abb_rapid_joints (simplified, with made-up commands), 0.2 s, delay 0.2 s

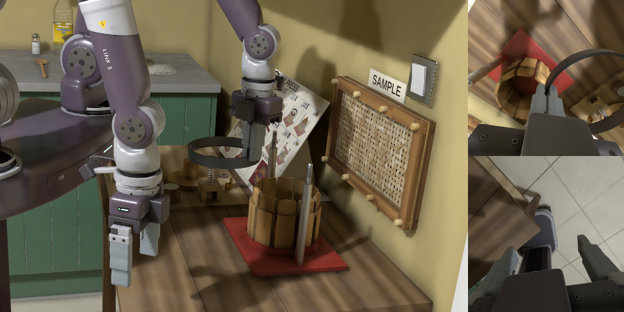R joints -7 -1 49 114 0 17 7, 312 -159 142, 0 0 -100, 0 -100 0, 94. L joints 3 9 29 105 -1 37 -118, 401 211 218, 0 1 -100, -91 43 1, 6. Torso joints 753. Base. Camera 653 -962 624, -23 92 -33, 96 26 7
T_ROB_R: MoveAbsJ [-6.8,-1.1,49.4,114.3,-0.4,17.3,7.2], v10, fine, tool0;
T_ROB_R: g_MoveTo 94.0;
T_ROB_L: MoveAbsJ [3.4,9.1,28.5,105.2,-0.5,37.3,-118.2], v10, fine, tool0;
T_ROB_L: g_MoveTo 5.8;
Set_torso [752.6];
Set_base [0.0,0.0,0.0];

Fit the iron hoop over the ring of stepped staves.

T_ROB_R: MoveAbsJ [-6.8,-1.1,49.4,114.4,-0.2,17.3,7.0], v10, fine, tool0;
T_ROB_L: MoveAbsJ [2.8,28.4,20.3,81.5,-0.7,49.6,-114.8], v500, fine, tool0;
T_ROB_L: g_MoveTo 0.0;
Set_base [0.2,-0.2,0.0];
